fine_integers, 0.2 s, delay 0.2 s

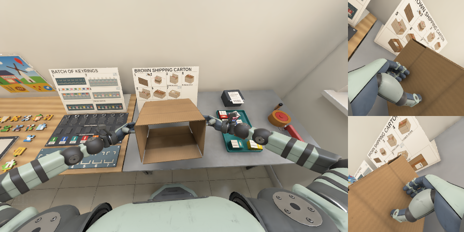R 445 -150 176, -4 100 -1, 88 3 -48, 49, tips 12 9 104, 17 70 105, 3 70 105, -10 71 102. L 433 140 173, 5 -100 -1, -88 -5 48, 49, tips 11 -8 104, 18 -70 106, 3 -70 105, -10 -71 102. Base. Head -4 54. Camera 126 -5 670, 59 -4 -81, -7 -100 0
44491,-15045,17597,-13910,-8598,-8057,4856,1196,890,10420,1696,6992,10510,319,7021,10508,-1014,7075,10218,43345,14038,17333,14378,-8088,8690,4950,1105,-766,10446,1754,-6954,10554,309,-6998,10494,-1025,-7081,10192,0,0,0,-692,9346

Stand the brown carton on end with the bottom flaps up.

43546,-16579,19265,-14953,-5463,-3920,4785,1268,871,10460,1796,6992,10510,331,7031,10531,-1016,7057,10217,40909,11653,18934,15603,-3979,5396,4842,1305,-866,10446,1754,-7054,10554,309,-6998,10594,-1027,-7066,10191,-3,-3,1,-694,9345
